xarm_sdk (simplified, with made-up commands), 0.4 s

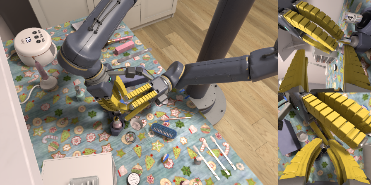R 736 -76 77, -21 33 -92, 85 52 -1, 16. L 758 -43 98, 97 -23 1, -5 -25 -97, 105. Camera 976 173 646, -45 -34 -83, -61 79 2
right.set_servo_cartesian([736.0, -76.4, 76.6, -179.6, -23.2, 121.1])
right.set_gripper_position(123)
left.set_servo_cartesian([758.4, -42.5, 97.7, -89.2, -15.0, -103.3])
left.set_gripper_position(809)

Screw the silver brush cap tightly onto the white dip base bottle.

right.set_servo_cartesian([740.8, -74.9, 76.0, -180.0, -23.0, 106.4])
right.set_gripper_position(85)
left.set_servo_cartesian([756.5, -43.2, 88.0, -89.8, -14.0, -103.1])
left.set_gripper_position(839)
